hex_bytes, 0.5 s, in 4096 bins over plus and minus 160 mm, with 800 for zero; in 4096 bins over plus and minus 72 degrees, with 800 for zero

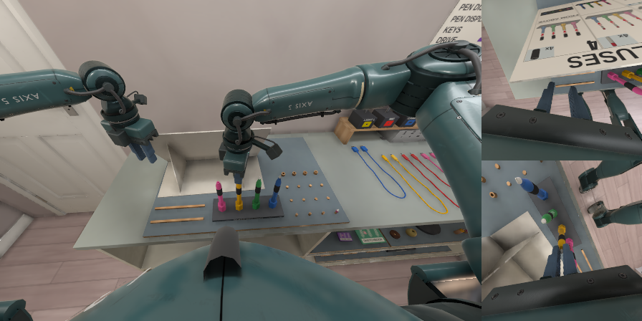R -5 361 285, 0 100 0, -19 0 -98, 7. L -271 324 333, -1 100 1, 96 1 -29, 28. Base. Head -4 46. Camera 557, 0 71 70, 100 0 0

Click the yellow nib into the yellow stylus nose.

7FC7F788C800800800FFC800800800800800800BDD800800800800800
